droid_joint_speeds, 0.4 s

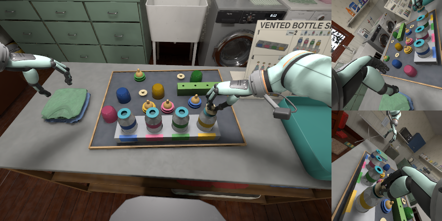R joints 58 73 -41 125 115 -57 5, 420 -119 154, 0 23 -97, 34 91 22, 4, tips 12 30 105, 18 48 106, 4 45 105. L joints 51 115 -37 124 130 -54 8, 420 325 214, 0 0 -100, -82 58 0, 46, tips 12 -10 105, 18 -68 105, 3 -69 105. Torso joints 219. Base. Head 3 45. Camera 152 5 493, 59 4 -81, 6 -100 -1

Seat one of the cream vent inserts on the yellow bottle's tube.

[0.26, -0.06, -0.19, -0.04, 0.00, -0.28, 0.27, 1.00, 0.000, 0.000, 0.000, 0.000, 0.000, 0.000, 0.000, 0.000, 0.000, 0.00, 0.00, 0.00, 0.00, 0.00, 0.00, 0.00, 0.42, 0.000, 0.000, 0.000, 0.000, 0.000, 0.000, 0.000, 0.000, 0.000, 0.000, 0.000, 0.000, 0.000, 0.00, 0.00]
